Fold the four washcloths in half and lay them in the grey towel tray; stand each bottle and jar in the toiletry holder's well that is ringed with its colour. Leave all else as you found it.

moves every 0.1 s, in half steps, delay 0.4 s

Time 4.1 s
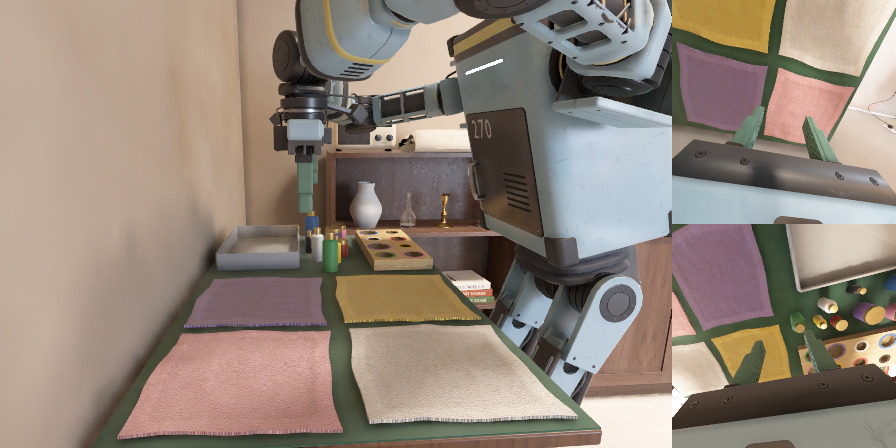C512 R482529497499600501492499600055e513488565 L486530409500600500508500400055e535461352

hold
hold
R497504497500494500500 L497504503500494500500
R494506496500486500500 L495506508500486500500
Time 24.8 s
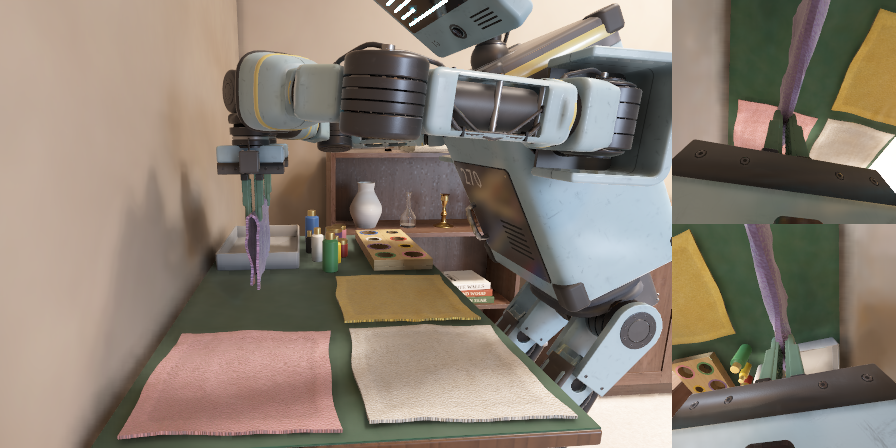C512 R458540479500600500400500491006e497501543 L462540433500600500600500508006e511491376

hold
B500499500
B500496500
B500492500
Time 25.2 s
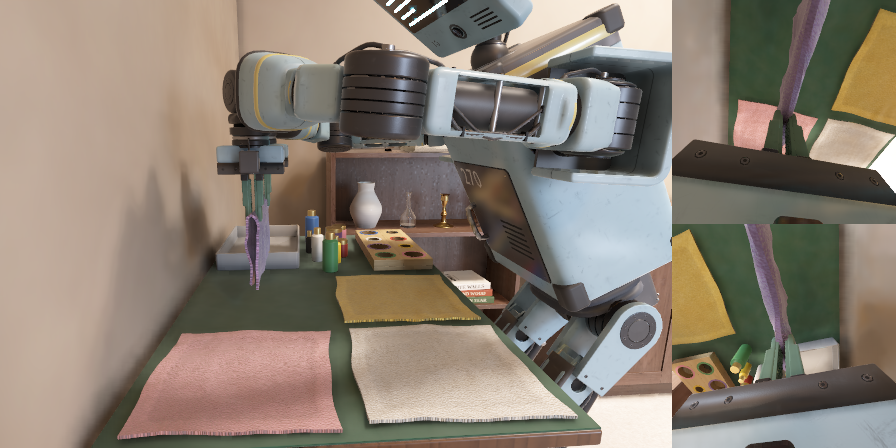C512 R458540479500600500400500491006e497501543 L462540433500600500600500508006e511491376

B500487500
B500482500
B500478500
B500475500
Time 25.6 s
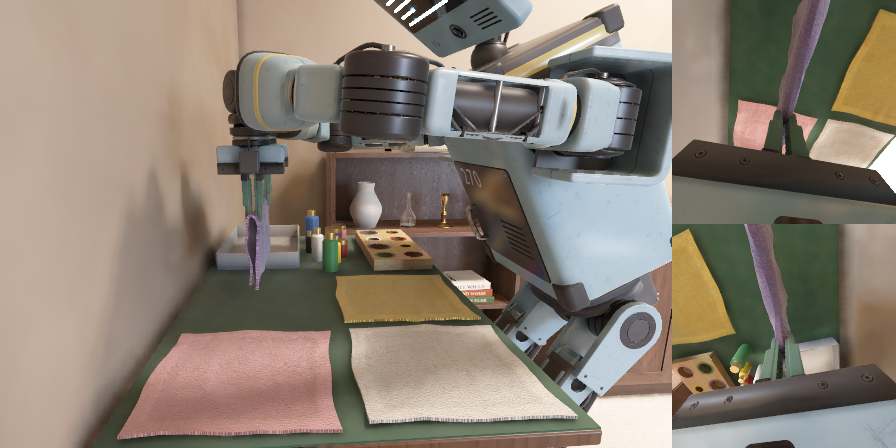C512 R458540480500600500400500491006e496501544 L461540434500600500600500508006e511491377

B500472500
B500469500
B500466499
B500464499
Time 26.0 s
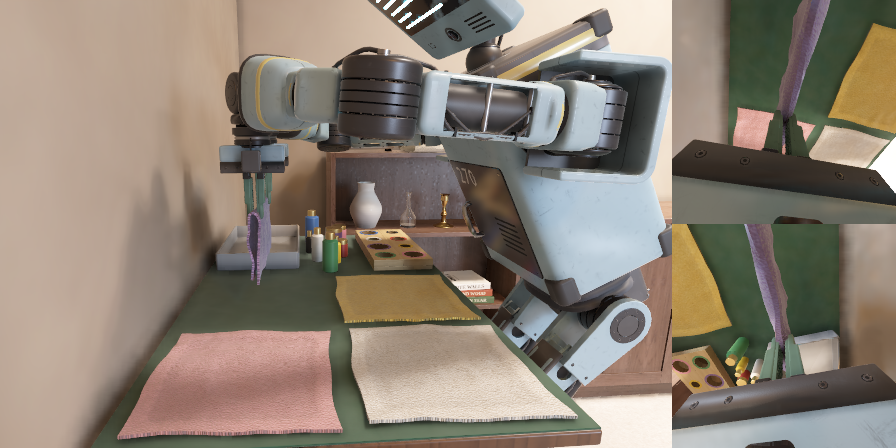C512 R457540488500600500400500491006e496501553 L461540442500600500600500508006e510491387

B500464500
B500464500
B500463500
B500464500
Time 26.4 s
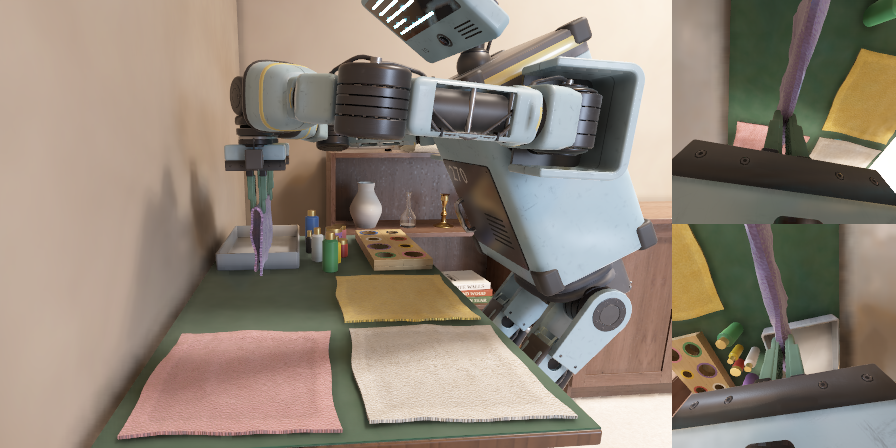C512 R456540502500600500400500491006e494501568 L460540457500600500600500508006e509491401

B500465500
B500466500
B500469500
B500472500
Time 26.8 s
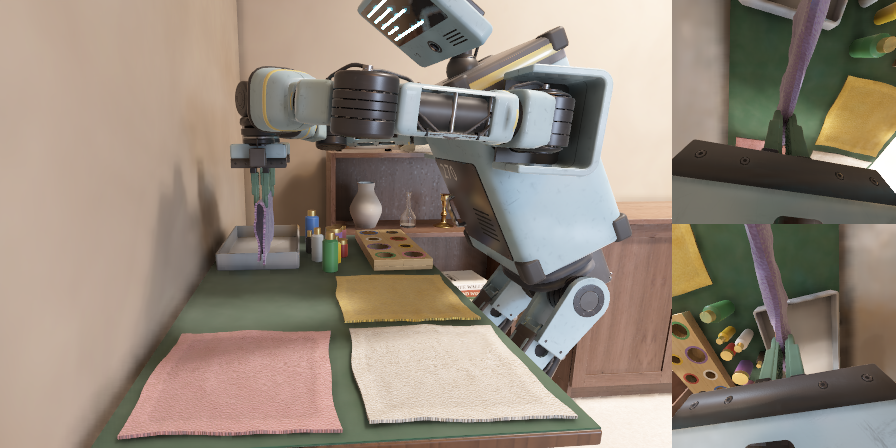C512 R454540518500600500400500491006e493501584 L458540473500600500600500508006e508491417

B500474499
B500478499
B500482500
B500487500
